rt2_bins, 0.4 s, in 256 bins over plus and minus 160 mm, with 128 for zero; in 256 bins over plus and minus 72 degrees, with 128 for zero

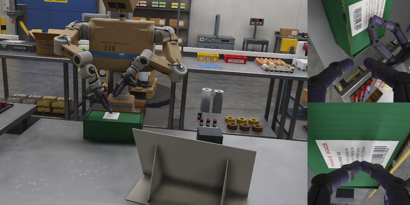R 460 -3 128, 0 50 -87, -100 0 0, 0, tips 0 -2 144, 0 8 146. L 349 5 191, 57 -50 -65, 75 0 66, 14, tips 0 16 146, 0 -15 147. Base. Camera 2075 226 693, -95 0 -30, -2 100 6

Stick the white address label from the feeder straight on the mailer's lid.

0 126 128 116 128 128 128 255 128 118 134 128 142 138 128 128 128 128 128 128 227 128 128 128 128 128 128 128 128 128
